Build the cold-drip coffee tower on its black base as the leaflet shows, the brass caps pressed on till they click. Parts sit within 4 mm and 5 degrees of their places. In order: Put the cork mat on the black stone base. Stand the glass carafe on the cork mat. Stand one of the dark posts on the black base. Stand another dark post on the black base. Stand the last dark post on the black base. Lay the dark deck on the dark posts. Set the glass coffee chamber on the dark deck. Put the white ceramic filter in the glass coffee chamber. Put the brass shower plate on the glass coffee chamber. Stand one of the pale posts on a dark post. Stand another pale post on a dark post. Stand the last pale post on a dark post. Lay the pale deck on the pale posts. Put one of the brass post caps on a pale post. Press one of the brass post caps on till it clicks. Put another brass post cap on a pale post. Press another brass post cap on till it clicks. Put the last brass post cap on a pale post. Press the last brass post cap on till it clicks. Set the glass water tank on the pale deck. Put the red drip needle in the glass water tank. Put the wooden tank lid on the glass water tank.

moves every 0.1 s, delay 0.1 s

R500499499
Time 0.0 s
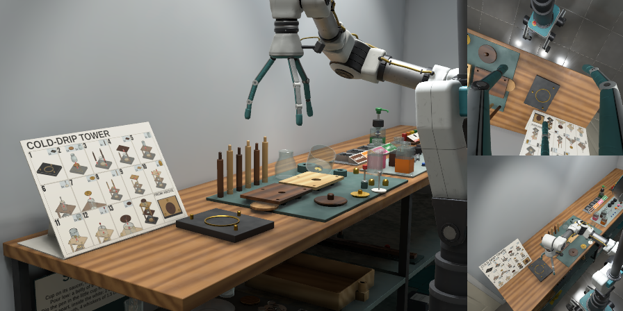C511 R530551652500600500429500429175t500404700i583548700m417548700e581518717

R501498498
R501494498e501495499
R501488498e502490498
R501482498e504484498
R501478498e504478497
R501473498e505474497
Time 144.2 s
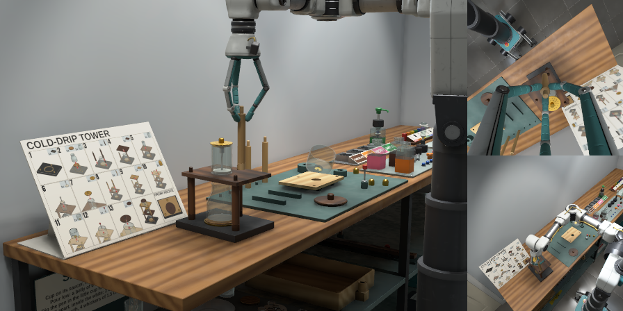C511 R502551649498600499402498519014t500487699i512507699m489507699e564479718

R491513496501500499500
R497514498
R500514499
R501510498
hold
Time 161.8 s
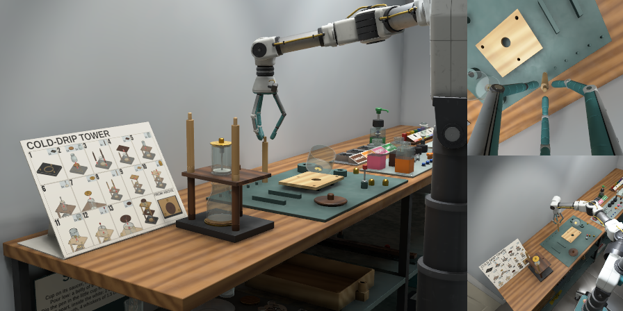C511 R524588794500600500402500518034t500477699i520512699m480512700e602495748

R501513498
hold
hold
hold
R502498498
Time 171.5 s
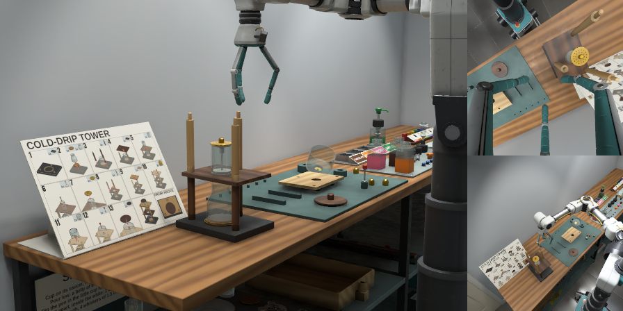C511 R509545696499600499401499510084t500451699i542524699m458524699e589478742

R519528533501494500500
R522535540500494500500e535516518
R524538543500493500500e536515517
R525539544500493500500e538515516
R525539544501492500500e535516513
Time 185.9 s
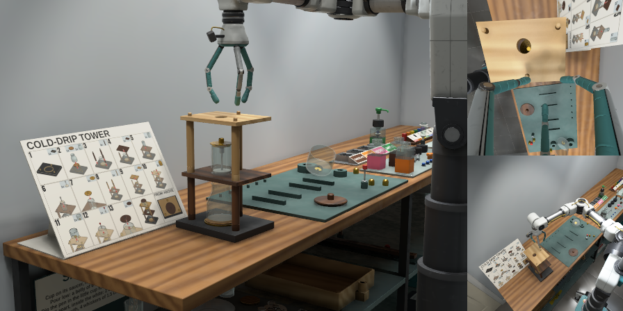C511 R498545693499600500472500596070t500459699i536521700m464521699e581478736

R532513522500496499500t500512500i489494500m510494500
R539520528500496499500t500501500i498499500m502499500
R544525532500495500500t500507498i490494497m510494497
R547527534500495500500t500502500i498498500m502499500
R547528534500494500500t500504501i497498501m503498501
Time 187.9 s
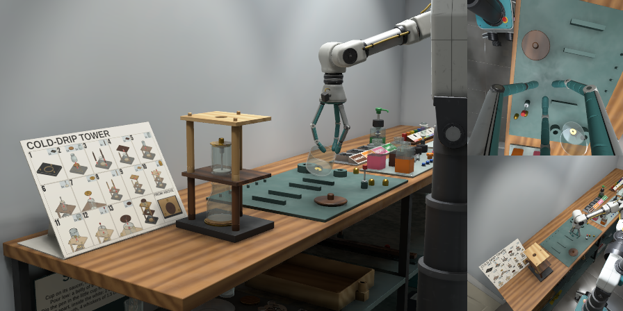C511 R576591753500600499442501582034t500477700i520512699m480512699e663488755

R547527534501495500500
R547527535500494500500
R547527535500494500500
R546527534501495500500
R545526532501495500500
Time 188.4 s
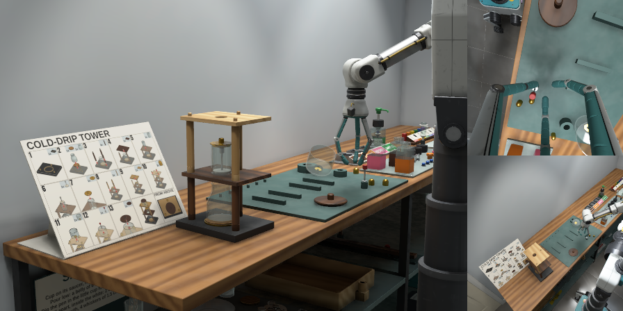C511 R597604769500600499436500576034t500477700i520512700m480512699e675485751

R538522527501496500500
R530516521501496500500
R517509511
R508503504
hold
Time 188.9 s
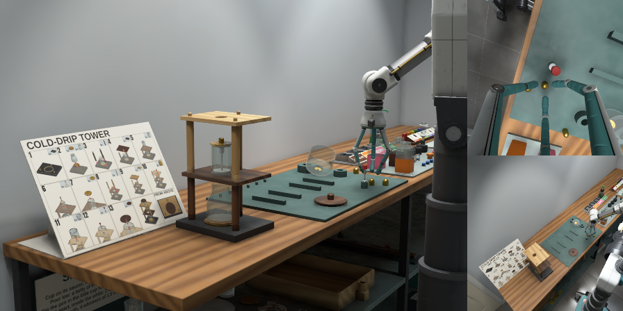C511 R612614781500600500431500572034t500476700i520512699m480512699e679484750

hold
hold
hold
R499508499
R498517499499500499500
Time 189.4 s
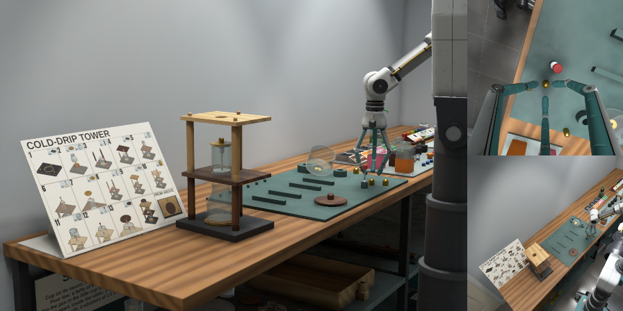C511 R613614781500600500431500572034t500476700i520512700m480512699e679484750

R499523499
R499521499500500500500
R500513498
R501505498
hold
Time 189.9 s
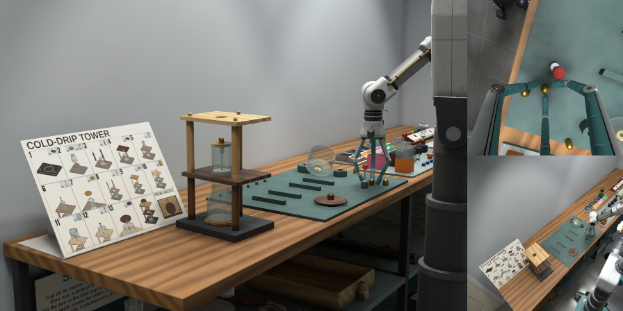C511 R612623781501600499431501572034t500476700i520512700m480512699e674488751

hold
hold
hold
hold
Rt500504500i497498500m503498500
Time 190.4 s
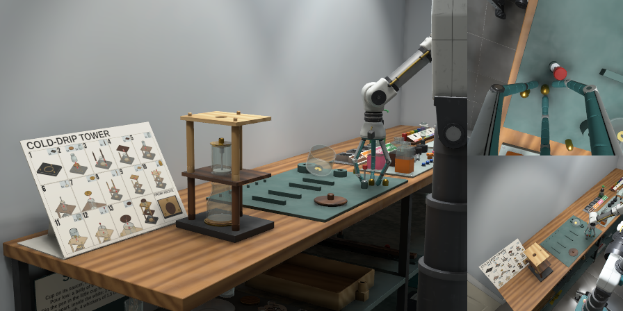C511 R612623781500600500431500572034t500476700i520512700m480512699e674488751

Rt500505500i496497500
Rt500505500i496497500m504497500
Rt500505500i496498500m504498500
Rt500505500i496498500m504498500
Rt500505500i496498500m504498500
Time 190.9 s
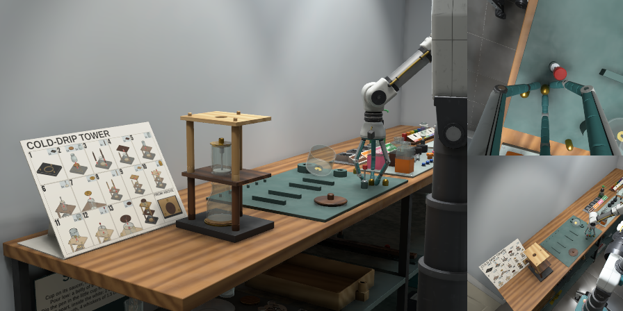C511 R612623781500600500431500572023t500483700i516509699m484509699e674488751

Rt500505500i496498500m504498500
Rt500501500i495498500m499500500
Rt500504498i495497498m505496498
Rt500509496i489493495m512492495
Rt500512496i488492494m516491494
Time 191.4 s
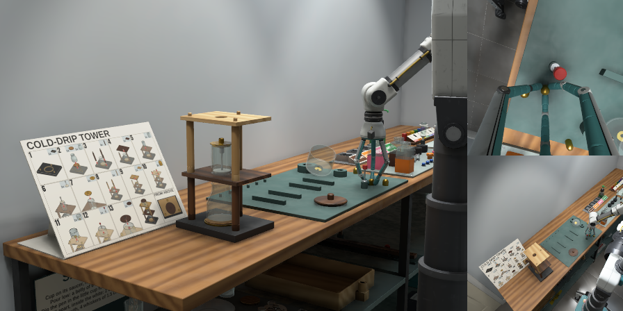C511 R612623781500600500431500572016t500486700i512507700m486508700e674488751

Rt500509497i489493495m513493495
R501496498i490494496
R501489498
R500482499i489494496
R500479499
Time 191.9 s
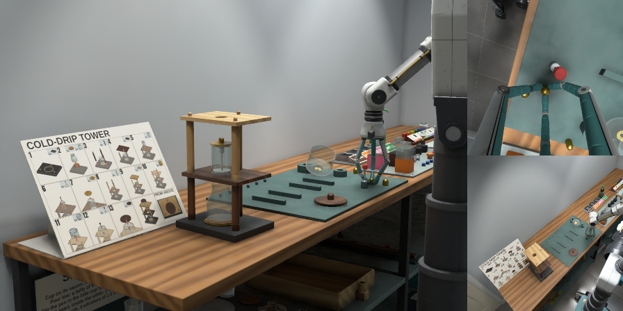C511 R612622781500600500431501572014t500488699i511506699m487508699e675488751

R500480499
R500487498
hold
hold
hold
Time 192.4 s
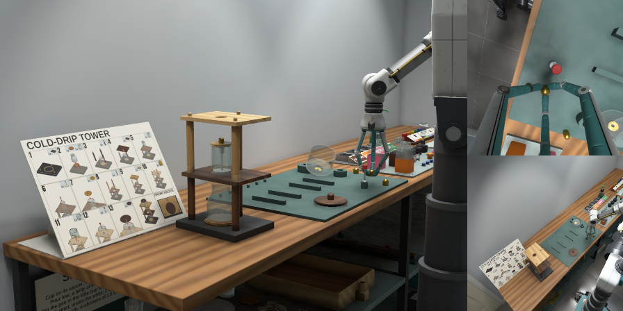C511 R612616781500600500431500572014t500488699i511506699m487508699e678485750

hold
R499485496
R497471493
R494461491500499500500
R493461489
R491469488500498500500
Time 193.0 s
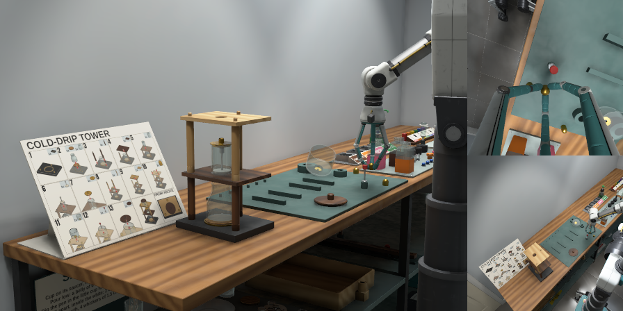C511 R611608780500600500431500572014t500488699i511506699m487508699e681483749

R489479485t500509497i488495495m513491495
R482483476500497500500t500511497i486494495m515490494
R474481467500496500500
R467477459500495500500i487493495
R464475455499494500500
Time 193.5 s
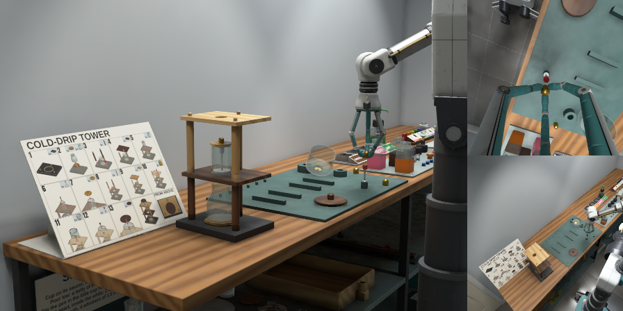C511 R604597772500600500428500569014t500488699i511507699m487508699e682481748

R462475453499494500500m516491493
R462474452500494500500t500511496i486492494m517490493
R461474452500494500500
R461474452500494500500i485492494
R461474452499494500500
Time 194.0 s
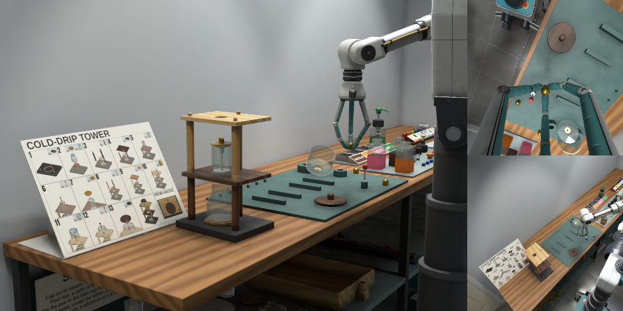C511 R587586752500600500422500562013t500488699i511507699m487508699e674484752

R461474452500494500500t500512496m518489493e462509509
R461474452500494500500e459506509
R461474452500494500500
R462474452500494500500i484492494
R462474452500494500500
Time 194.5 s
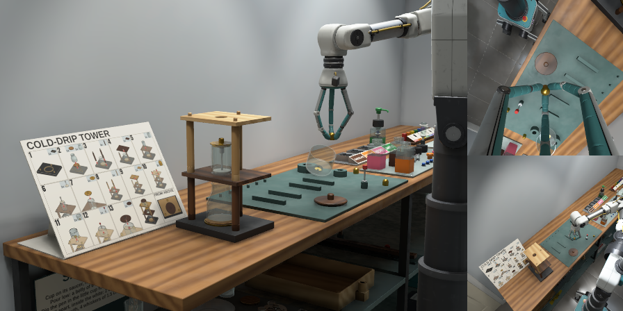C511 R569575731500600500416500555013t500488699i511507699m487508699e656489756

R462474451499494500500
R461473451499494500500
R462474452499494500500
R462474452500494500500e442496492
R462474452500494500500
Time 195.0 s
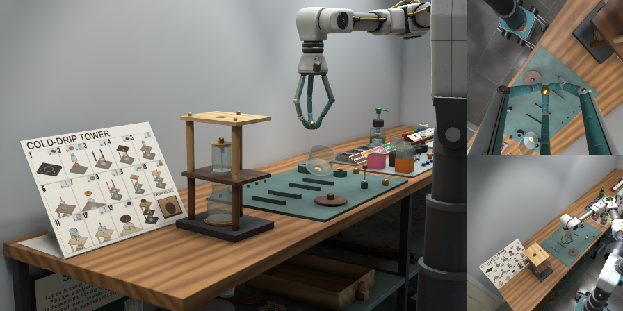C511 R552564710500600499411501547013t500488699i511507699m487508699e630491756

R461474452500494501500
R462474452500494501500
R462474452500494501500
R464475455500494500500
R467478459500495500500
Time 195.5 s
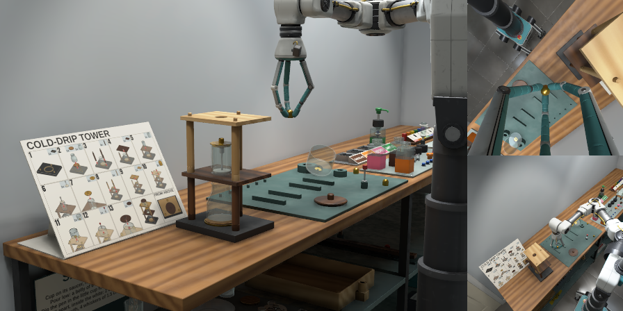C511 R534553689500600500407500538013t500488699i511507699m487508699e602489749

R475484467500496500500e466489481
R481489474500497501500e476493485
R481493475500497501500e477497484
R477494470500496501500e472498479
R469496461500495500500
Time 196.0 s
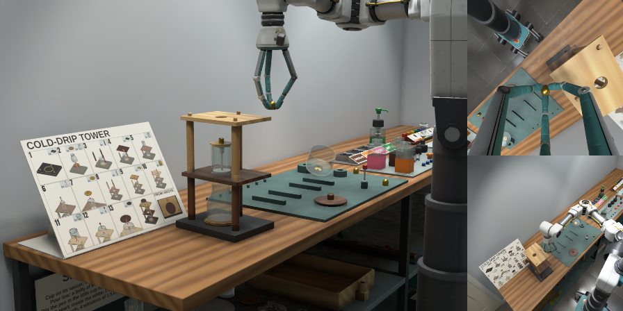C511 R522546674500600500405500532013t500488699i511507699m487508699e585485739

R463495453500494500500
R460495449500494501500
R461495450500494501500
R467496458500495501500
R475496468500496501500
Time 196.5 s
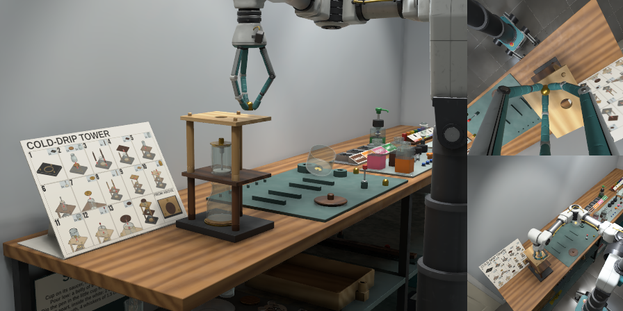C511 R506545655500600500403500524013t500488699i511507699m487508699e567484722

R486497481500497501500
Rt499512496m519490492
hold
R501499500
hold
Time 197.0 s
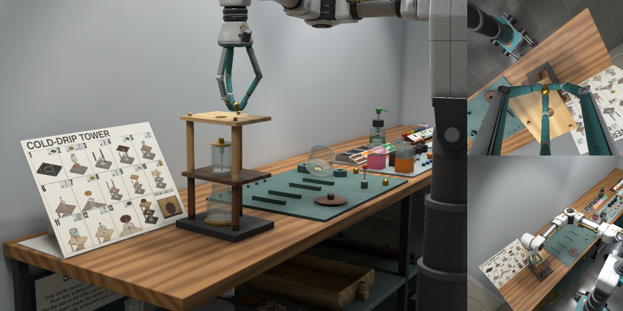C511 R499544647500600500402500519013t500488699i511507699m488508699e561483714

hold
hold
R500505498
R499512499500500499500
R499516499
R500515498
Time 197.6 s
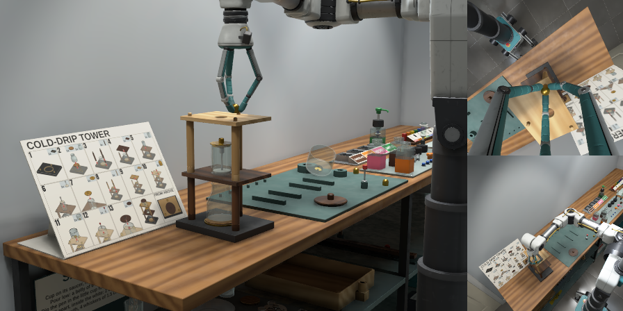C511 R499546647500600500402500519013t500488699i511507699m488508699e561484714

R501509498
hold
hold
hold
hold
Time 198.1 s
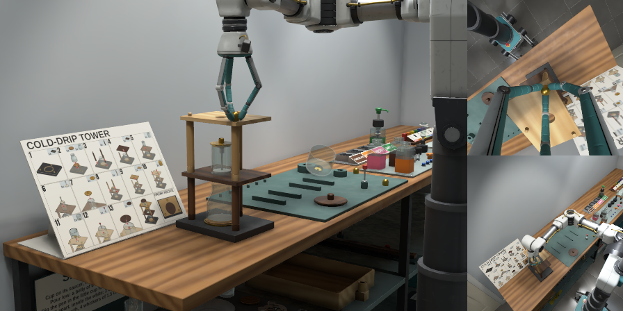C511 R499550647501600500402501519013t500488699i511507699m488508699e561487714

R500500499
R500501499
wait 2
Rt499508497i488494496m513492495
Rt500503499i496498499m505497499
Rt500499500i501500500m499500500
Rt500499500i501501500m499501500
Rt500498500i501501500m499501500
Rt500498500i502501500m498501500
Rt500497500i502502500m498501500
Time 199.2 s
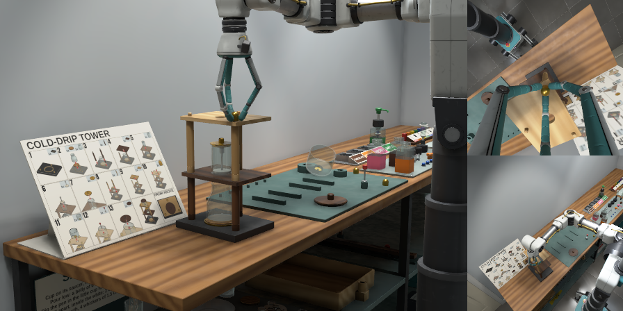C511 R499551647501600500402501519019t500485699i513508699m485509699e561487714

Rt500498500
Ri501501500m501500500
Rt500499500i501500500m501499500
R500498499t500498500i501500500m500499500e501496502
R500492499
R500485499
R500481499m499500500
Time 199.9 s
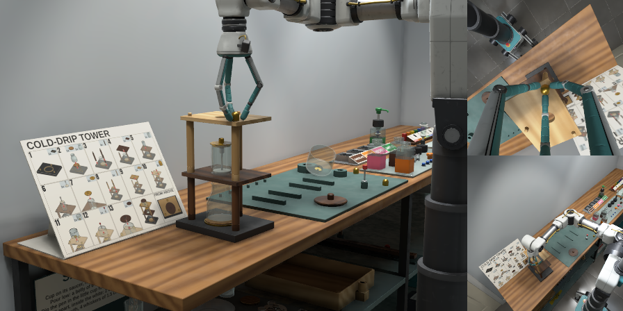C511 R499549647501600500402501519023t500482699i516509699m485509699e561486714

R501483499
R501489499
hold
hold
hold
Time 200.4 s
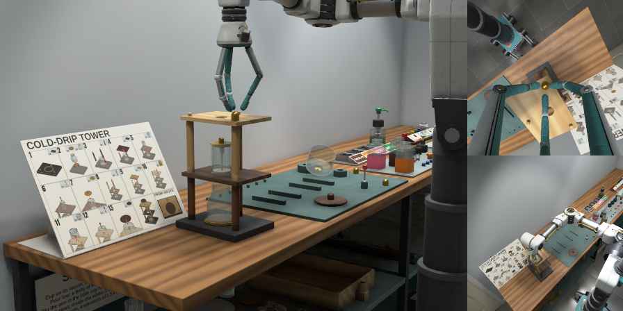C511 R499544648501600500402501519024t500481699i516509699m484509699e561483714

Rt500502500i498499500m502499500
Rt500504500i496498500m504498500
Ri496498500
Rt500504500i496498500m504498500
Rt500504500i496498500m504498500
Rt500504500i496498500m504498500
Rt500504500i496497500m504498500
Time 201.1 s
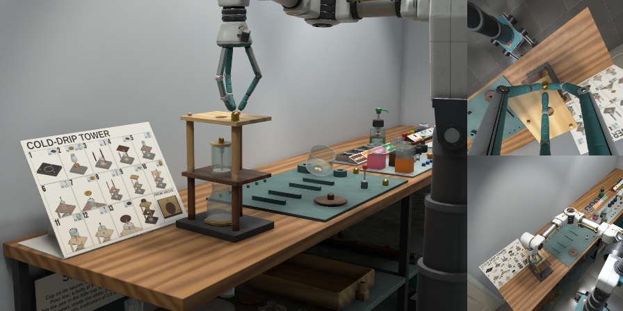C511 R499544648501600500402501519012t500487699i510506699m489506699e561483714

Rt500504500i496497500m504498500
Rt500504500i496497500m504498500
Rt500504500i496498500m504498500
Rt500504500m504497500
R500506499t500501500m502499499
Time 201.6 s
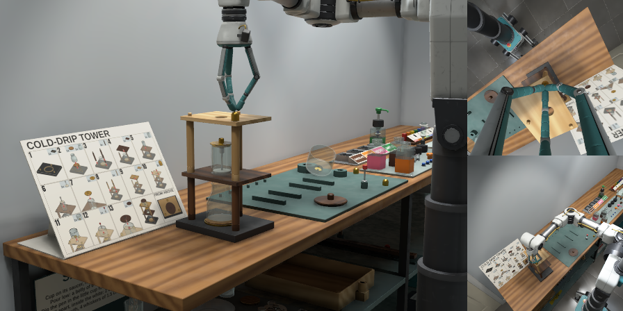C511 R499544648501600500402501519000t500493700i505503700m494504700e561483714

R500512499t500505498i493496497m506496497
R501517499i492495497m507496497
R501521499t500508498i490495497m510495497
R501521499t500512496i484491494m516491494
Rt500515494i481489492m519489492
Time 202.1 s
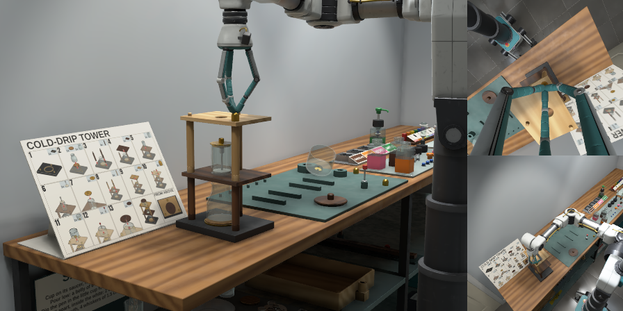C511 R498546647499600500402499519000t500493699i505502699m494503699e561484714

hold
hold
hold
R502506499t500515495i481490492m519490492
R502494500t500507497i489494495m511494495
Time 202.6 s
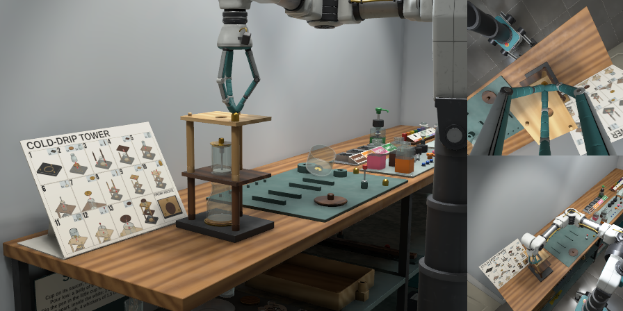C511 R498546647499600500402499519000t500494699i505502699m494502699e561484713

R503485502t500493500i504503499m496503499
R507480505t500483501i515509501m486509501
R518485514t500484501i515510501m485509501
R528496524t500490501
R536505536e532504540
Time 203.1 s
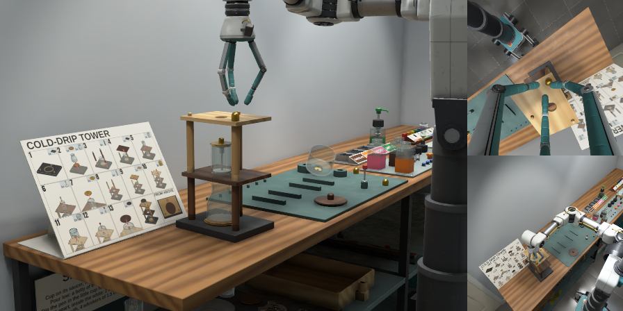C511 R502541651500600500402500519030t500478699i518511699m482510699e562482716

R541509543e541505546
R545511546
R547513546
R546515545
R545518545
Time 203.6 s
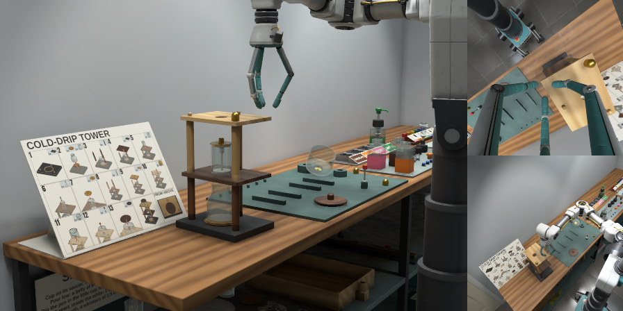C511 R521546671500600500402500519033t500477700i520512699m480511699e581484736

R544520544
R544523544
R544524544e563508526
R544525543e566506523
R543525543e567503519
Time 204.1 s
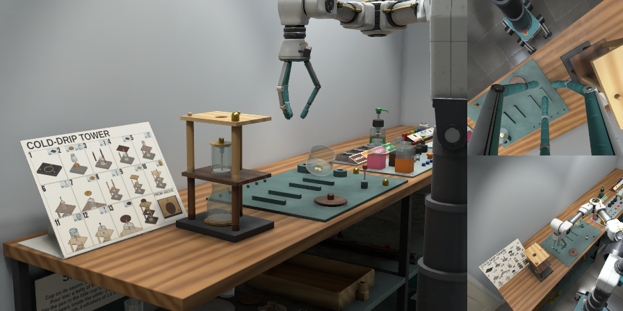C511 R540556692500600500402500519033t500477700i520512699m480511699e607490750

R543526543
R543526544
R543525544
R544525544
R544525543
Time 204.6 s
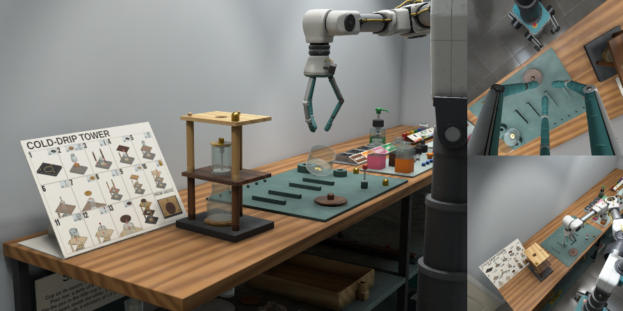C511 R560568712500600499402501519033t500477700i520512699m480511699e636491756

R544525543
R543525544
R543525544
R543525544
R543525544
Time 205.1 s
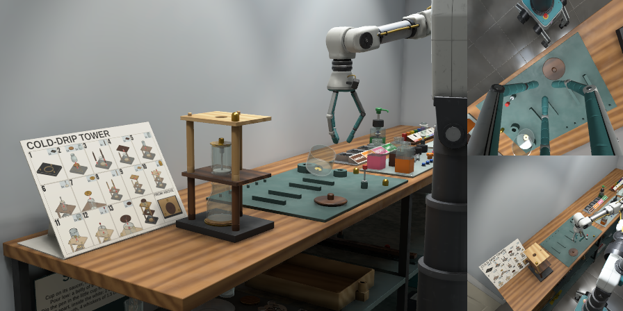C511 R579580733501600499402501519033t500477700i520512699m480511699e664488754

R543524544
R543524544
R543525544
R544525543
R543525543
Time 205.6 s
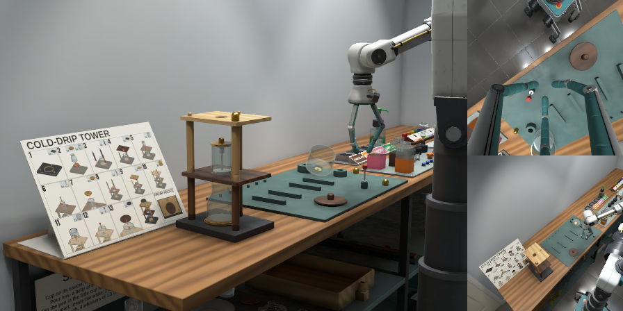C511 R599592753501600499402501519033t500477700i520512699m480511699e681482749

R542524543
R540524541
R533521533
R525519524
R519519517
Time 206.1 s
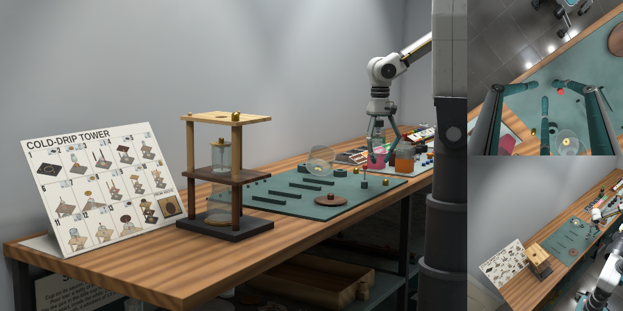C511 R616603771501600499402501519034t500477700i520512699m480511699e687478746

R517521516
R516523516
R516523515
R511516510
hold
